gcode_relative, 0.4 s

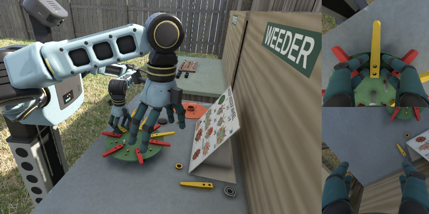R 525 -358 359, 0 0 -100, 64 77 0, 112, tips 19 -66 131, 19 66 131, -19 66 131, -19 -66 131. L 307 60 76, 0 0 -100, 61 79 0, 27, tips 19 21 130, 19 -22 131, -19 -22 131, -19 21 131. Base. Camera 547 -733 619, -5 89 -46, 100 7 3

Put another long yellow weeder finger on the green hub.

T2 G91 G1 X1.0 Y12.7 Z26.6 A0.0 B0.1 C-3.0 S32.1
T2 M100 (thumb) 0.0 1.9 0.2
T2 M100 (index) 0.0 -1.6 0.1
T2 M100 (middle) 0.0 -2.2 0.1
T2 M100 (ring) 0.0 1.5 0.1
